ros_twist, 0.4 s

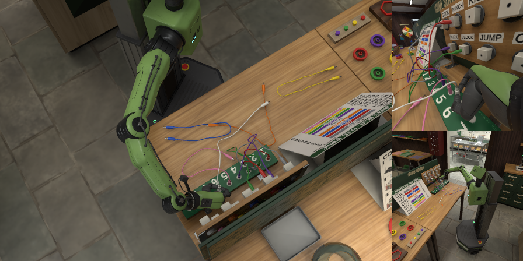R 469 -502 874, -1 64 -77, 100 8 5, 1, tips 18 35 106, 18 58 109, 7 45 63, -10 43 57. Base. Camera 653 -865 2512, -21 30 -93, 90 44 -6

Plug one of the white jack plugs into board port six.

twist: {linear: {x: 0.000, y: 0.001, z: -0.023}, angular: {x: 0.03, y: -0.01, z: -0.06}}
gripper: {position: 0.000}
thumb: {thumb_x: 0.000, thumb_y: 0.000, thumb_z: 0.000}
index: {index_x: 0.000, index_y: 0.000, index_z: 0.000}
middle: {middle_x: 0.000, middle_y: 0.000, middle_z: 0.000}
ring: {ring_x: 0.000, ring_y: 0.000, ring_z: 0.000}
cmd_vel: {linear: {x: 0.000, y: 0.000}, angular: {z: 0.000}}
